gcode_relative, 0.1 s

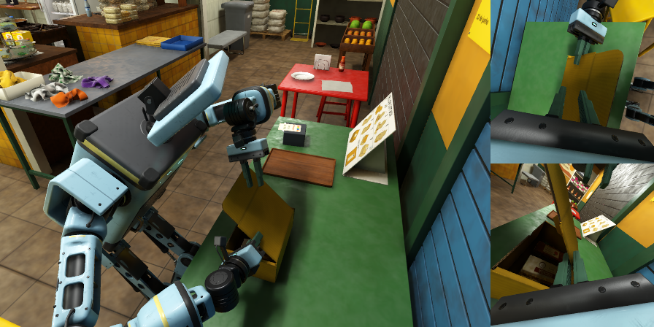R 489 -96 144, 10 98 -15, 65 5 76, 6. L 451 -5 269, 36 -33 -87, -93 0 -38, 24. Base. Camera 642 -661 810, -26 78 -57, 94 33 1

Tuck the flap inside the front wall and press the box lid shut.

T1 G91 G1 X0.0 Y0.0 Z0.0 A0.0 B0.0 C0.0 S0.4
T2 G91 G1 X-2.1 Y-12.9 Z-0.9 A1.6 B0.9 C0.5 S24.4
